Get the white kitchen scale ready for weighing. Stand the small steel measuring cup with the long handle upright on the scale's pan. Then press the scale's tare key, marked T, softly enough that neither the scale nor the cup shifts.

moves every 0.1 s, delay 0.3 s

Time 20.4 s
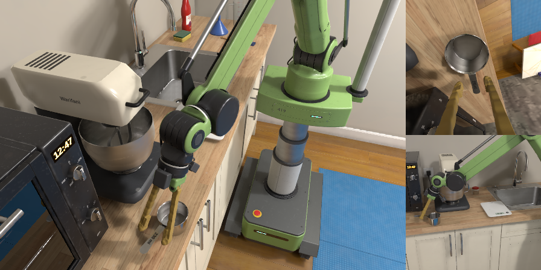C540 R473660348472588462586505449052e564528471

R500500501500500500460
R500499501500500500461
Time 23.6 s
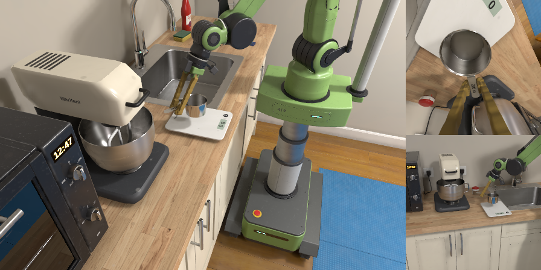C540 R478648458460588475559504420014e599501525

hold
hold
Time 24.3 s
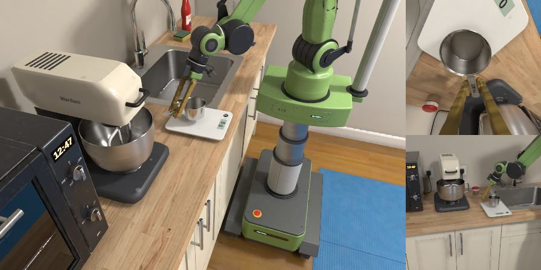C540 R477652461460588476558504418014e594502523

R500509502
R500506502
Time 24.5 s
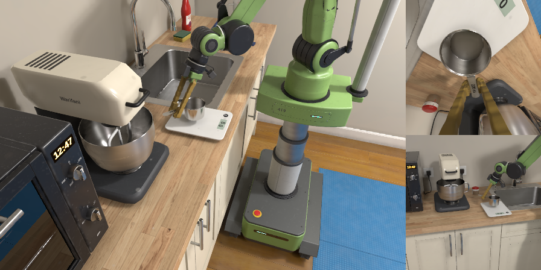C540 R477653461460588476558505418014e593502523

R500504501500500500530
R501501501
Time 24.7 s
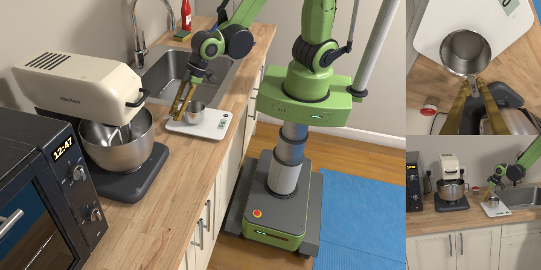C540 R477657460459588476558505418014e590503521

hold
hold
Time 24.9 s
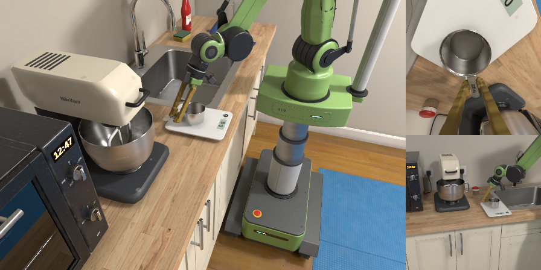C540 R477658461460588476558505419014e588504520

hold
hold
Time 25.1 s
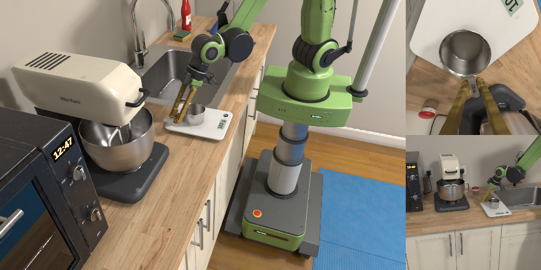C540 R477659461459588476558505418017e587504520

hold
hold
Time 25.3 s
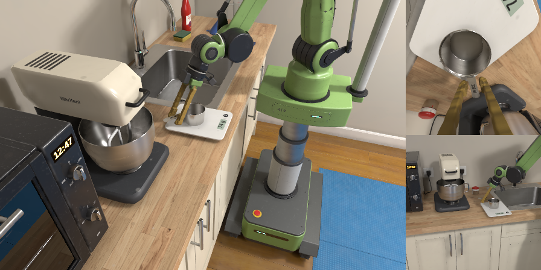C540 R477659460459588476558505418033e587504520

hold
hold
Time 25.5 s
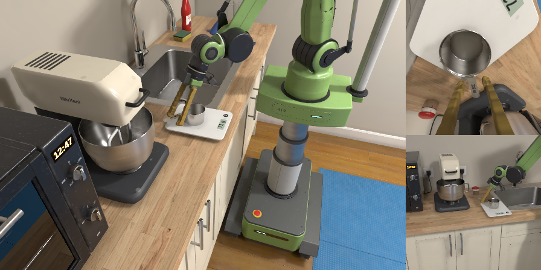C540 R477659460459588476558505418044e587504520

R505490504
R511479507500499500500
R521470512500496499500
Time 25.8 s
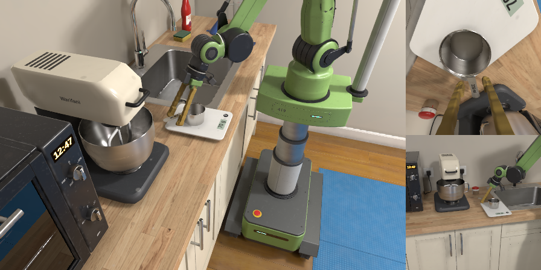C540 R477659460459588476558505418044e587504520

R529467515500493498460
R537474516501488498460
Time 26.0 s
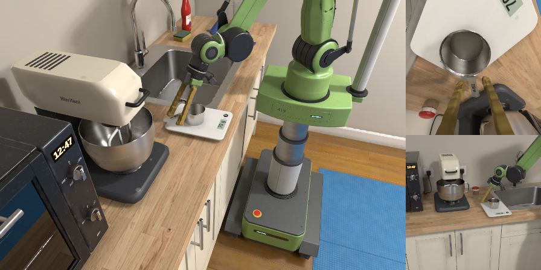C540 R478657461460588476558505418044e590503521

R541485515501484497460
R540492513501482497500
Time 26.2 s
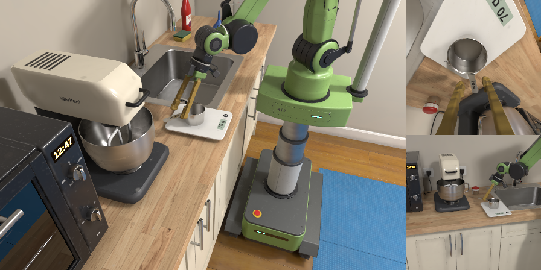C540 R482651463461589476560504420044e599501526

R540496513501482496461
R539501514502482496500
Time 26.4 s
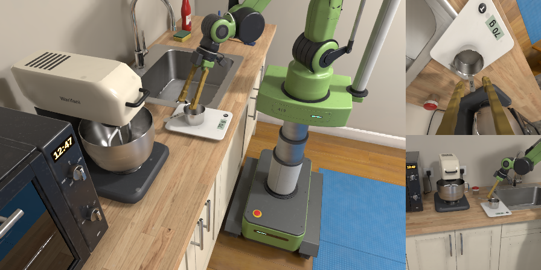C540 R490645466465590473567504426044e611501531

R538507513502482497500
R537516512502483497500
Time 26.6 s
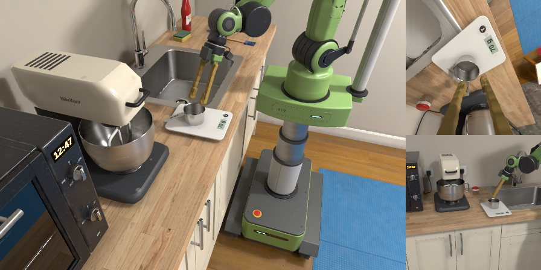C540 R499643469470590469576503436030e620501535

R532524512503485497500
R520526508502490498500
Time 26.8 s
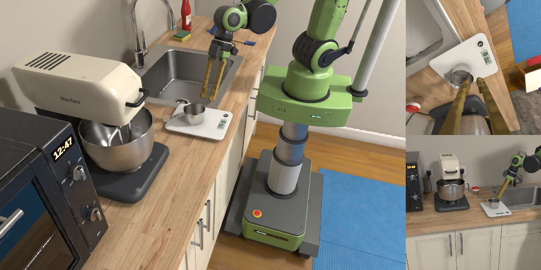C540 R508643472477592467585502447013e626501537

R510523505501495498500
R504513503
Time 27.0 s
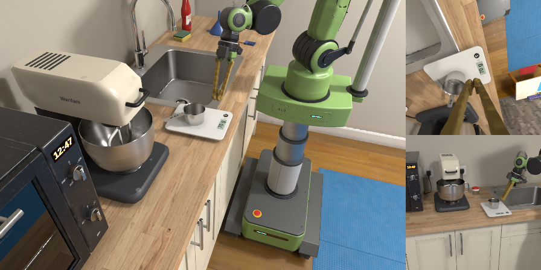C540 R517647474483592466591501458000e628502538

hold
hold
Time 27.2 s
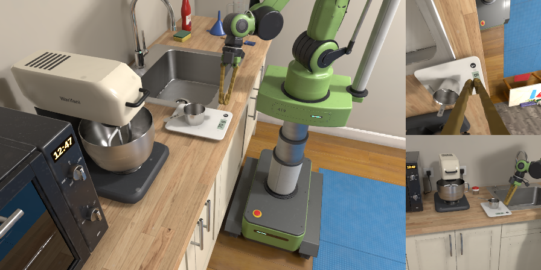C540 R521653475487593466594501466000e625501536

hold
hold
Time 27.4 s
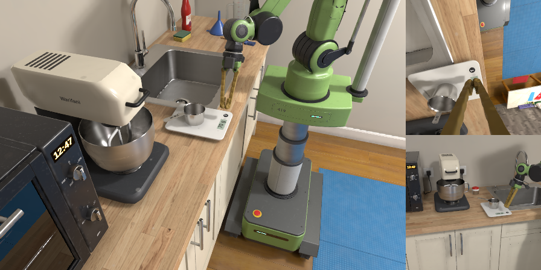C540 R522656476488593466595500468000e620501535

hold
R500507504
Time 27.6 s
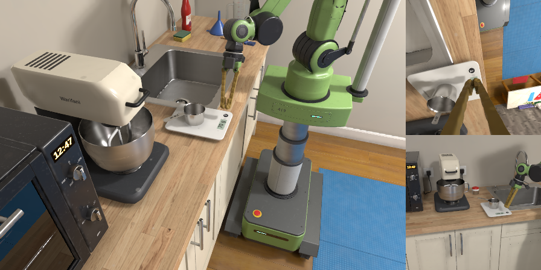C540 R523656476489593466595500468000e620501535

R500515505
R499517504
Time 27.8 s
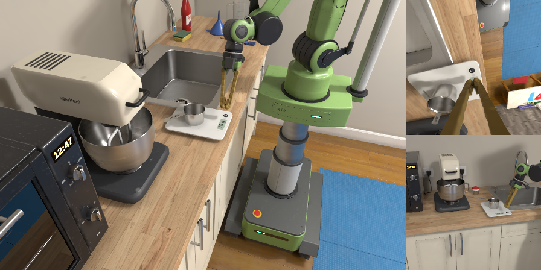C540 R522656476489593466595500468000e620501535

R500516504
R500512503
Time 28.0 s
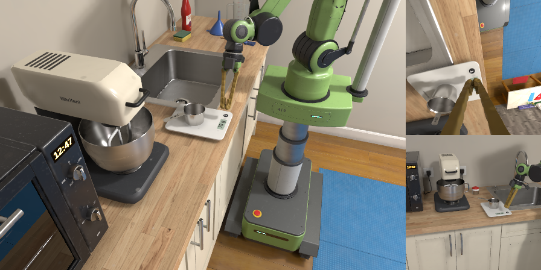C540 R523658476489593466595500468000e618501534

R500508502
R500506502
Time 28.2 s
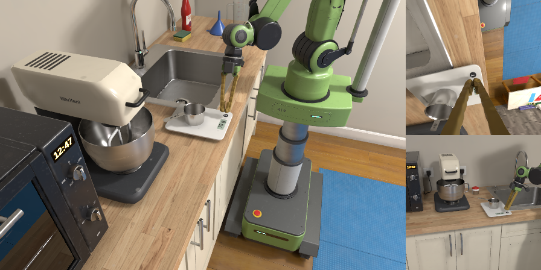C540 R522662477489593466595500467000e612501532

R500506502
hold
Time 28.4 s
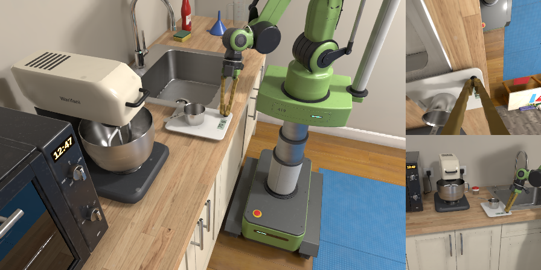C540 R522665477489593466595500467000e608501530

hold
R500496501
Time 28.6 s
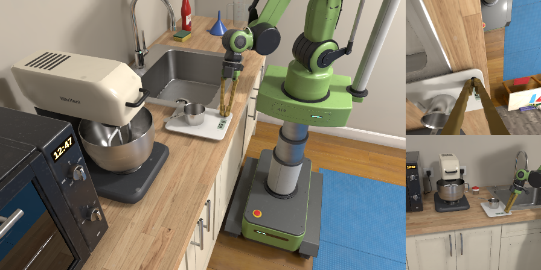C540 R522666477489593466595500467000e606501530

R500484501501499500540
R500468499500499501540
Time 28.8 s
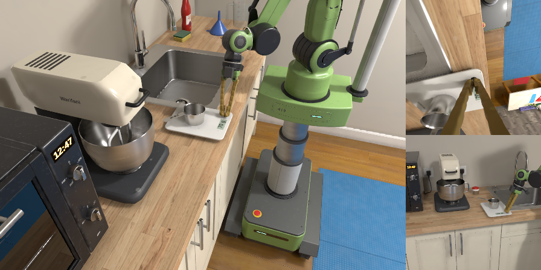C540 R522666477489593466595499467000e606501530

R499457497499500501540
R498452494499501500540
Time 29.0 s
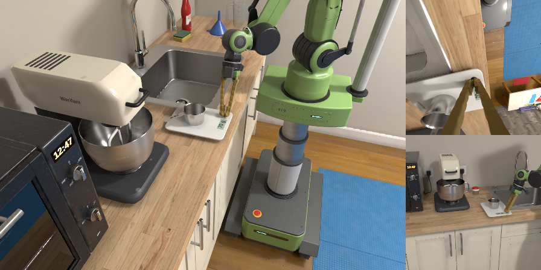C540 R522665477489593466595499467000e607501530

R496453491500500500540
R496461491500500501540
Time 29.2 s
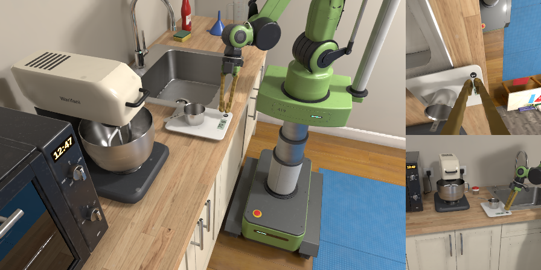C540 R522659477489594466595500468006e617501534

R498472492499500501540
R499485496498500501540
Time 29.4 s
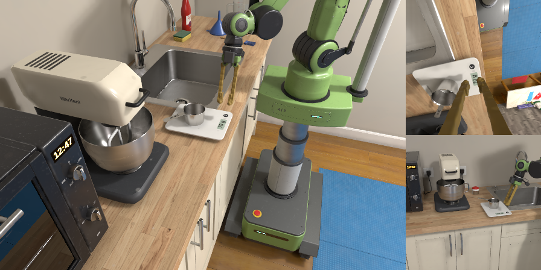C540 R522649475489594466595499468023e629502538

R499494500499500500540
R500498502499500500536
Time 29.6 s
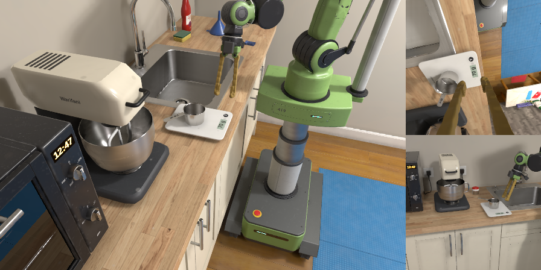C540 R521640473489594467595500468041e636503541

hold
hold
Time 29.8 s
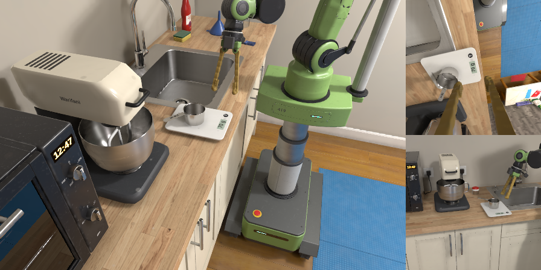C540 R521636471489594466595500468059e638504543

hold
hold
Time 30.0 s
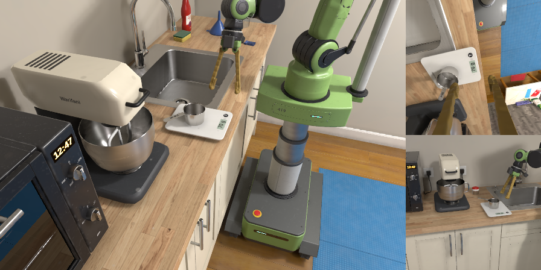C540 R520636471489593466595500468077e638504542

hold
hold
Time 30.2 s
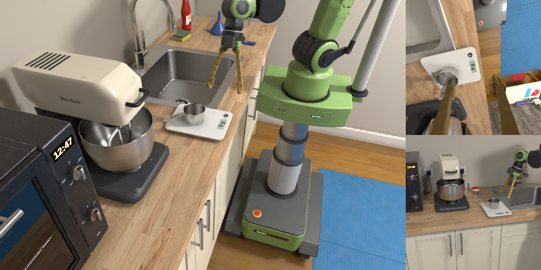C540 R521636471489593466595500468095e639504542

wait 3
R500499501
hold
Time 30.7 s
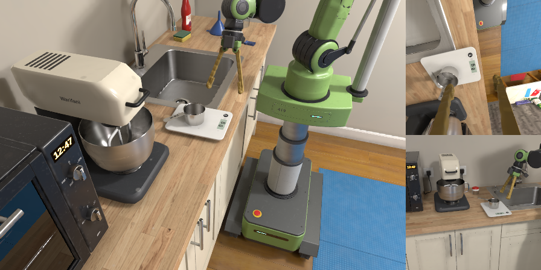C540 R520636471489593466595500468095e639504542

hold
hold
hold
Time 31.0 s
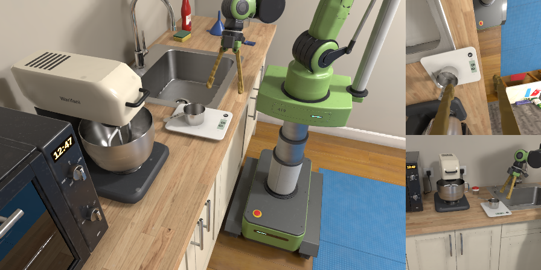C540 R520636471489593466595500468095e639504542

hold
hold
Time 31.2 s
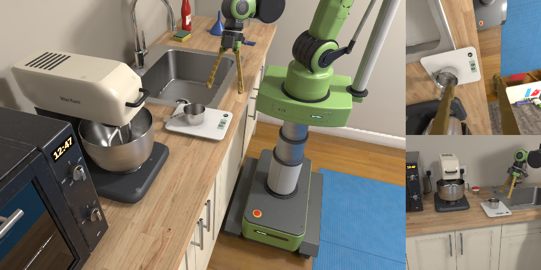C540 R520636471489593466595500468095e638504542

hold
hold
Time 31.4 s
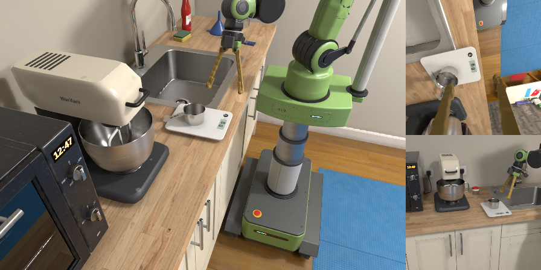C540 R520636471489593466595500468095e638504542

done
